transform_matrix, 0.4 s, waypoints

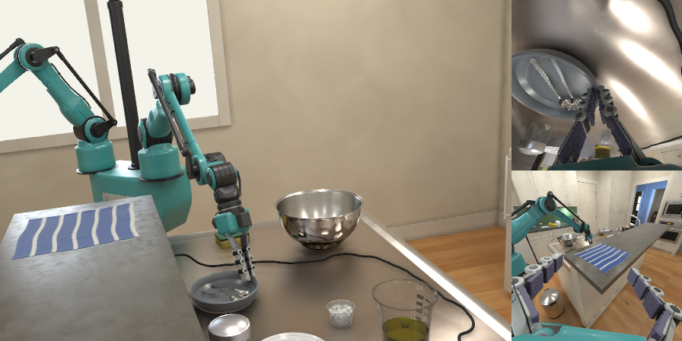R 556 -63 379, -6 98 -17, 98 3 -22, 116. L 430 828 36, 17 32 -93, -98 12 -14, 6. Camera 1431 1574 639, -79 -55 -26, -55 83 -9
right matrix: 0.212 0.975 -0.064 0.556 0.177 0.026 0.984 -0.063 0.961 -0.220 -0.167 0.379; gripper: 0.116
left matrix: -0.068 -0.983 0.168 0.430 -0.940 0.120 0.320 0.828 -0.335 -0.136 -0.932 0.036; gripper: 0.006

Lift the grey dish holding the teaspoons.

right matrix: 0.211 0.975 -0.063 0.557 0.176 0.026 0.984 -0.062 0.962 -0.219 -0.166 0.379
left matrix: -0.067 -0.983 0.170 0.429 -0.940 0.119 0.320 0.828 -0.335 -0.138 -0.932 0.045; gripper: 0.000
